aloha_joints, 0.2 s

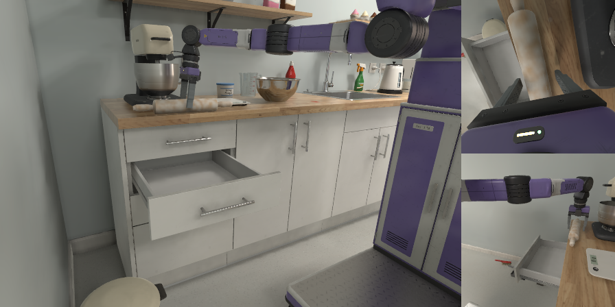R joints 82 90 -86 43 -88 86 -36, 675 -618 946, 13 -1 -99, -6 -100 0, 82. Torso joints 371. Camera 1090 494 1107, -47 -83 -30, -87 49 2
[1.432, 1.573, -1.509, 0.752, -1.535, 1.505, -0.623, 0.74, 0.371]

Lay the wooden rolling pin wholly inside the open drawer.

[1.425, 1.552, -1.517, 0.740, -1.543, 1.483, -0.629, 0.74, 0.371]
